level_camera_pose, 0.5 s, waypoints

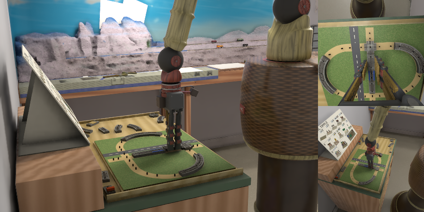R 33 418 1117, 0 100 0, 36 0 -93, 23. Base. Camera 468, -1 25 97, 100 3 0
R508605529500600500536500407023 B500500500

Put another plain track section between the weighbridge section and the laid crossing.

R508606529500600500536500407013
